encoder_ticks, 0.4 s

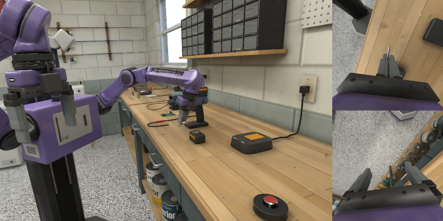R joints 151 33 35 60 86 134 139, 528 -363 256, 0 0 -100, 0 100 0, 94. L joints 130 -3 -5 48 49 -126 7, 578 242 91, -33 2 -94, 55 82 -17, 6. Torso joints 629. Camera 937 -610 383, -44 86 -25, 89 44 -6
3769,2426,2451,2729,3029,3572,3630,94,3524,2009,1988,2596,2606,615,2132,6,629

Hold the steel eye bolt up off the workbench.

3768,2425,2452,2728,3029,3572,3630,94,3465,2025,2002,2629,2811,396,2690,0,629
